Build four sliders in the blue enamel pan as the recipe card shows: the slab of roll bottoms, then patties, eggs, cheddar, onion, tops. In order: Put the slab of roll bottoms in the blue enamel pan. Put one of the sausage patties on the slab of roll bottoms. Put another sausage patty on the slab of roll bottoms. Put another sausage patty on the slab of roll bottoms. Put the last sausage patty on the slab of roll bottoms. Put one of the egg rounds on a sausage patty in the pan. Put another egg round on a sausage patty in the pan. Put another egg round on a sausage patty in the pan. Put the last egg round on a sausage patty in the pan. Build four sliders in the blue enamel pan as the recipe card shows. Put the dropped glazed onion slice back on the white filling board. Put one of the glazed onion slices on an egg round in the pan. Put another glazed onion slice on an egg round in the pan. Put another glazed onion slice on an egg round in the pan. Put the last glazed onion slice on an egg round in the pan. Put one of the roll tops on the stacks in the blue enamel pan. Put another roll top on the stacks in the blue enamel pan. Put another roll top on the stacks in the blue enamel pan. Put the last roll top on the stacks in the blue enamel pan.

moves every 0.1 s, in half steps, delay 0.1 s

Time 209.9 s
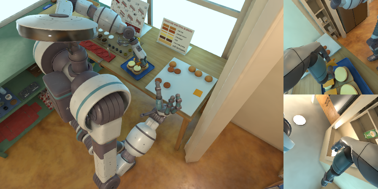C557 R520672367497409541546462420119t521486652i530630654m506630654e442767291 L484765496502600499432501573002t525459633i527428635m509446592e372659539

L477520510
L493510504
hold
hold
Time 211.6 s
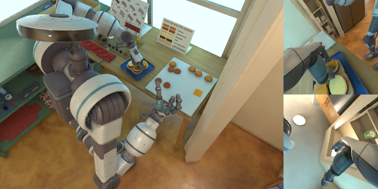C557 R520672367497409541546462419119t521486652i530630654m506630654e442767291 L479776498501600499433501574009t524463635i526423636m509446592e369664538

Lt500512501i498485500
Lt500509501i499491500
Lt499505500
hold
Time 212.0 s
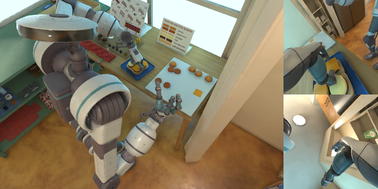C557 R520672367497409541546462419119t521486652i530630654m506630654e442767291 L479776498501600499433501574029t524477636i524407637m509446593e369664538

Lt500501499
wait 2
L502482499
L509464496
L533452484
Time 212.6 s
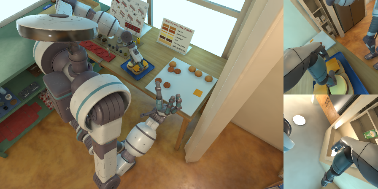C557 R520672367497409541546462419119t521486652i530630654m506630654e442767291 L479775497501600499433501574030t524477635i524407637m509446593e368664538

L558454470500498500500e551476509
L581470459498496499500e584478512
L595490453498494499500e603486509
L600500450498494499500e612492505
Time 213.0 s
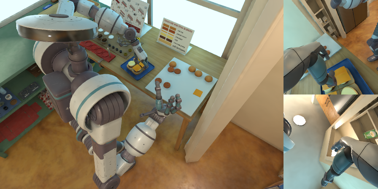C557 R520672367497409541546462419119t521486652i530630654m506630654e442768291 L490766492501600499431502573031t524477635i524407637m509446593e378659540

L601500448499494498500e614492499
L597502447499494498500e612494492
L598498449501494496500t500499500e609492485
L600498450499494496500t500499499i500500499e608492481
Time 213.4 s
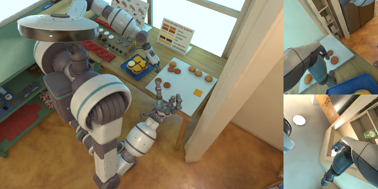C557 R520672367497409541546463419119t521486652i530630654m506630654e442768292 L511767481501600498428502570031t524477635i524407637m509446593e403658540

L601504448499494498500e609494477
L600502450499494498500e607494470
L600500450499494496500e604494465
L600500450499494496500e601496463
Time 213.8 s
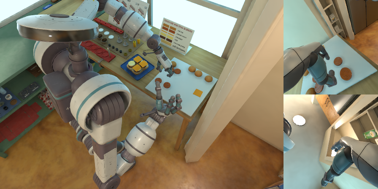C557 R520672367497409541546463419119t521486652i530630654m506630654e442767292 L536766469502600497425504566029t524476634i524407636m509446593e432656533

L598502449499494498500e598500458
L600498450501494498500e593498452
L602498450501494496500e590502449
L600504450499492496500e587508446
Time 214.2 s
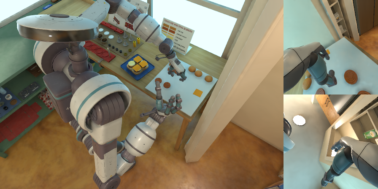C557 R520672367497409541546463419119t521486652i530630654m506630654e442768292 L554766459503600496423505563029t524476634i524407636m509446593e447656526

L600504450499492496500i500501499e583510443
L602498450501494496500e580512440
L595506453501494498500e574522439
L578526463499494496500e560532445
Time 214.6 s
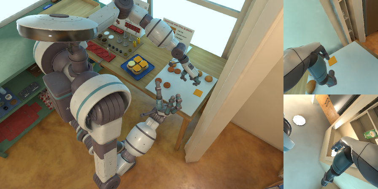C557 R520672367497409541546462419119t521486652i530630654m506630654e442768292 L576767448504600496420506560029t524476634i524407635m509446593e465660514

L557546474e543542455
L528554489
L508544500
L501524504
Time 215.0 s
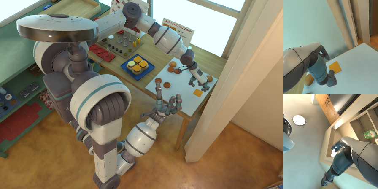C557 R521672366497409541546462419119t521486652i530630654m506630654e442767291 L588774441505600495419507558029t524476634i524408635m509446593e475669505

hold
hold
hold
hold
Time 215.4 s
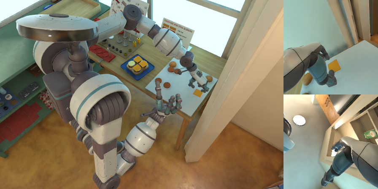C557 R520672367497409541546462419119t521486652i530630654m506630654e442767291 L589777442507600495419508558029t524476634i524408635m509446593e475671504

hold
L499502502
hold
hold
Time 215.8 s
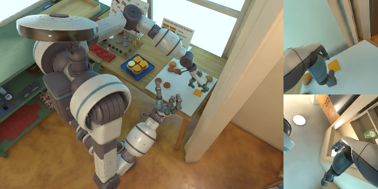C557 R520672367497409541546462419119t521486652i530630654m506630654e442767291 L588778442507600496419508557029t524476634i524408635m509446593e475671504

hold
L502514501501498502500
L502528501501496502500
L502534499
L502530499
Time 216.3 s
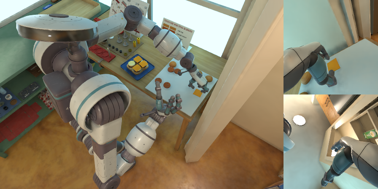C557 R520672367497409541546462419119t521486652i530630654m506630654e442767291 L589781442505600496418507556029t524476634i524408635m509446593e476672503

L500518500
hold
hold
hold
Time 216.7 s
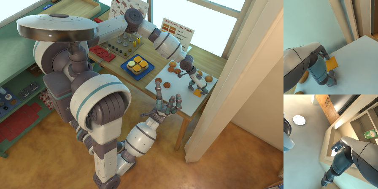C557 R520672367497409541546462419119t521486652i530630654m506630654e442767291 L589785442506600496417507556029t524476634i524408635m509446593e476676502

hold
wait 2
L501498498
hold
hold
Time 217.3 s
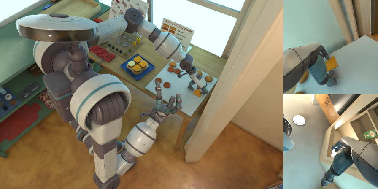C557 R520672367497409541546462419119t521486652i530630654m506630654e442767291 L589784442506600496417507556029t524476634i524408635m509446593e476675502

hold
L500504500
L502508501e505498495
L500510500e505500495
